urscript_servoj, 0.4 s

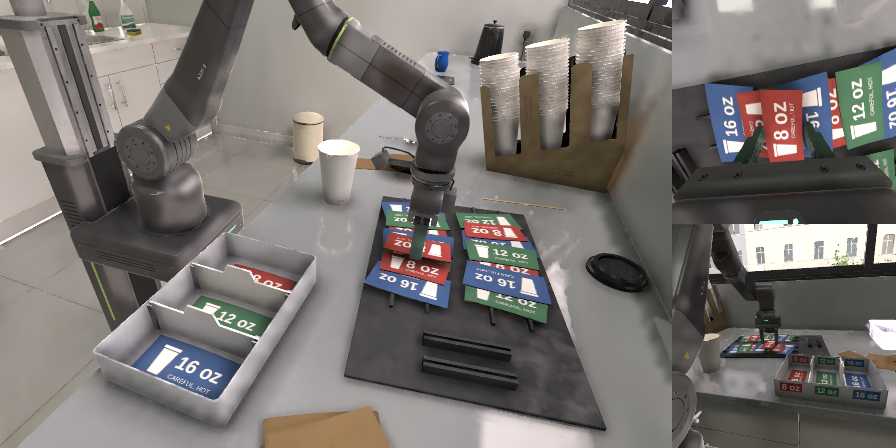R joints -2 44 73 0 63 3, 623 -41 45, 0 0 -100, 0 100 0, 56. Torso joints 450. Base. Camera 630 -626 448, -22 80 -55, 96 29 4
servoj([-0.0421, 0.7604, 1.2767, 0.0015, 1.1030, 0.0457])
rq_move(126)
set_torso([0.450])
set_base([0.000, 0.000, 0.0000])

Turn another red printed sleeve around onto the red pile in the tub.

servoj([-0.0026, 0.6357, 1.3455, 0.0014, 1.1574, 0.6258])
rq_move(130)
set_base([0.000, 0.000, -0.0002])
